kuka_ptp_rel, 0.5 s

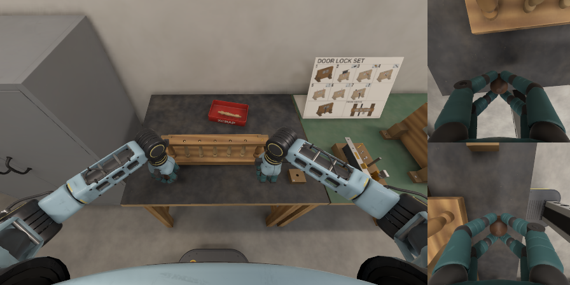R joints 29 42 -54 102 47 -87 -133, 416 -192 94, 0 0 -100, -100 -1 0, 5, tips 19 -10 131, 19 11 131, -19 8 130, -19 -8 130. L joints 26 37 -50 102 43 -90 130, 414 176 93, 1 -1 -100, -11 -99 0, 3, tips 19 10 131, 19 -9 131, -19 -9 131, -19 10 131. Torso joints 823. Base. Head 0 55. Camera 126 0 732, 57 0 -82, 0 -100 0

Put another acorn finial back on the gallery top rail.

R: PTP_REL {A1 10.73, A2 0.84, A3 2.77, A4 3.86, A5 9.78, A6 -10.60, A7 -10.63}
R: GRIP(0.0)
L: PTP_REL {A1 5.87, A2 -3.69, A3 8.92, A4 4.65, A5 4.52, A6 -16.01, A7 19.90}
L: GRIP(0.0)
